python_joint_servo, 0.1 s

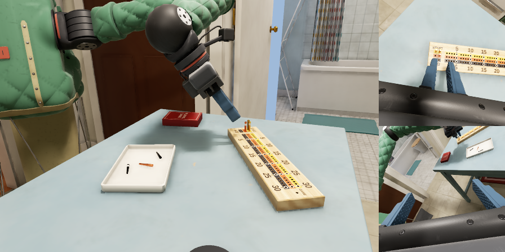R joints 50 35 -22 120 -73 78 1, 647 -85 1058, -4 92 -39, 93 -11 -36, 110. L joints 114 58 -121 105 -114 92 -65, 803 501 864, 20 55 -81, 94 -35 0, 19. Torso joints 484. Camera 1279 232 1038, -88 32 -35, 35 93 -3
right.servo_j([0.874, 0.609, -0.380, 2.093, -1.275, 1.368, 0.012])
right.gripper.move(0.110)
left.servo_j([1.993, 1.011, -2.113, 1.824, -1.984, 1.601, -1.137])
left.gripper.move(0.019)
torso.move(0.484)

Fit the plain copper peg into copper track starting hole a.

right.servo_j([0.875, 0.608, -0.381, 2.092, -1.275, 1.368, 0.012])
left.servo_j([1.990, 0.960, -2.048, 1.740, -1.728, 1.614, -1.255])
